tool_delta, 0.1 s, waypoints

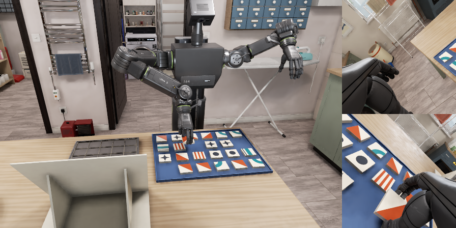R 77 555 893, 0 100 1, 11 1 -99, 45, tips 13 9 105, 20 67 105, 5 67 105, -8 33 51, -17 33 46. L 506 288 1005, 0 100 0, -13 0 99, 81, tips 13 10 103, 18 -89 104, 3 -90 105, -11 -90 102, -24 -88 86. Base. Camera 1475, 0 44 90, 100 0 0

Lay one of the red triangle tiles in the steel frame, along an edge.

R408528491499500501485t501512499i499493499m500493499r500500498l500500499 L501500500500500501500 B500501500
